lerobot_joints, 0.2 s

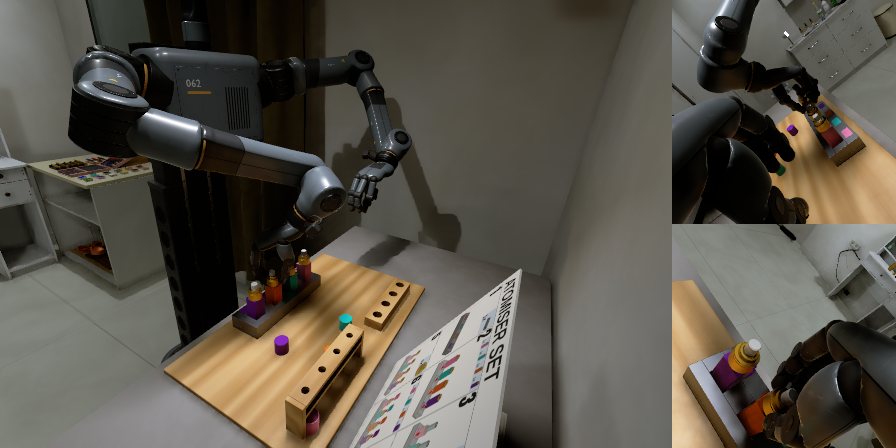R joints 73 39 -87 98 102 -101 -140, 444 -107 101, 0 0 -100, -83 -56 0, 20, tips 17 28 123, 25 66 125, 6 65 124, -13 40 59. L joints 79 91 -119 112 -2 39 56, 446 195 182, 5 -33 -94, -12 93 -34, 36, tips 17 -20 123, 26 -73 125, 6 -72 124, -13 -40 67. Torso joints 705. Camera 925 -482 493, -58 70 -40, 76 65 4
{"right_j1.pos": 72.9, "right_j2.pos": 38.9, "right_j3.pos": -86.8, "right_j4.pos": 97.9, "right_j5.pos": 101.8, "right_j6.pos": -100.9, "right_j7.pos": -140.3, "right_grip.pos": 21, "right_thumb_x.pos": 16.7, "right_thumb_y.pos": 28.5, "right_thumb_z.pos": 123.3, "right_index_x.pos": 25.3, "right_index_y.pos": 66.1, "right_index_z.pos": 124.5, "right_middle_x.pos": 5.6, "right_middle_y.pos": 64.7, "right_middle_z.pos": 124.1, "right_ring_x.pos": -13.3, "right_ring_y.pos": 40.4, "right_ring_z.pos": 59.2, "left_j1.pos": 78.8, "left_j2.pos": 91.4, "left_j3.pos": -118.7, "left_j4.pos": 111.7, "left_j5.pos": -2.0, "left_j6.pos": 39.3, "left_j7.pos": 56.3, "left_grip.pos": 37, "left_thumb_x.pos": 16.9, "left_thumb_y.pos": -20.3, "left_thumb_z.pos": 123.2, "left_index_x.pos": 25.9, "left_index_y.pos": -72.7, "left_index_z.pos": 124.8, "left_middle_x.pos": 5.6, "left_middle_y.pos": -72.2, "left_middle_z.pos": 124.1, "left_ring_x.pos": -13.1, "left_ring_y.pos": -40.2, "left_ring_z.pos": 66.5, "t1.pos": 705.0}

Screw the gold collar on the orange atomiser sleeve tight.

{"right_j1.pos": 70.4, "right_j2.pos": 43.1, "right_j3.pos": -83.1, "right_j4.pos": 95.5, "right_j5.pos": 110.2, "right_j6.pos": -94.0, "right_j7.pos": -123.5, "right_grip.pos": 6, "right_thumb_x.pos": 17.8, "right_thumb_y.pos": 38.0, "right_thumb_z.pos": 121.2, "right_index_x.pos": 25.3, "right_index_y.pos": 61.5, "right_index_z.pos": 123.5, "right_middle_x.pos": 5.6, "right_middle_y.pos": 60.3, "right_middle_z.pos": 122.6, "right_ring_x.pos": -13.3, "right_ring_y.pos": 41.4, "right_ring_z.pos": 57.6, "left_j1.pos": 78.9, "left_j2.pos": 91.5, "left_j3.pos": -118.7, "left_j4.pos": 111.8, "left_j5.pos": -2.1, "left_j6.pos": 39.2, "left_j7.pos": 56.3, "left_grip.pos": 37, "left_thumb_x.pos": 17.0, "left_thumb_y.pos": -20.3, "left_thumb_z.pos": 123.2, "left_index_x.pos": 25.7, "left_index_y.pos": -72.6, "left_index_z.pos": 124.7, "left_middle_x.pos": 5.6, "left_middle_y.pos": -71.5, "left_middle_z.pos": 124.3, "left_ring_x.pos": -13.2, "left_ring_y.pos": -40.2, "left_ring_z.pos": 66.6, "t1.pos": 704.9}
